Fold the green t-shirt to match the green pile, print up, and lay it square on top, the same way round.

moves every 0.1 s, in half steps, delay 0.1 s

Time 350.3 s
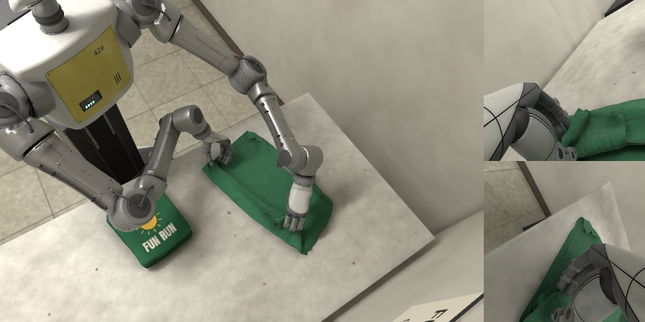C562 R482785396504584446579531553027t515529634i525573635m507573635r489573631e428728329 L545784341497598479517521596027t515471634i525428635m507428635r488427631e507726448

R509474511t499496500i500503500m500503500r500503500 L503470508t499504500i500497500m500496500r500496500
R509472513t500499500i500501500m500501500r500501500e519480508 L503468508t500502500i500499500m500499500r500498500
R509472513t500497500i500502500m500503500r500502500e517482508 L503468508t500503500i500498500m500497500r500497500
R507474509 L503470508
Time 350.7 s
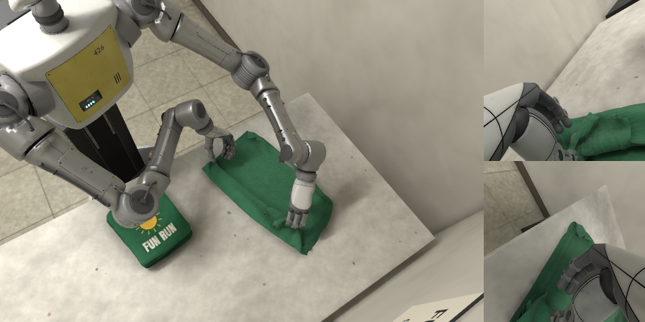C562 R484781398504584446579531553033t515526634i525575635m507575635r489576631e430725330 L546779343497598479517521596033t515474634i525425635m507425635r488424631e509724451

R505480507 L501478506m500499500
R502486504 L500484504
R500492502 L498490502
hold
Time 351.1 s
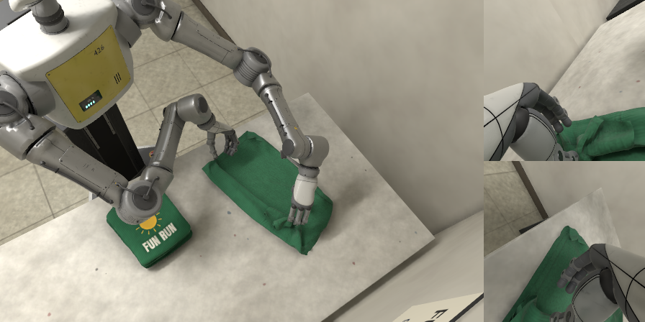C562 R486776400504584446579531553036t514525634i525576635m507577635r489577632e432723332 L547775344497598479517521596036t514475634i525424635m507423635r488422632e510722452

hold
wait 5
R498494500502502500500i500501500r500501500 L501490506502500500500i500499500m500499500
R500490502504504498500t500499500 L507482511504498498500t500501500
R502484504508508499500 L516470520506496499500
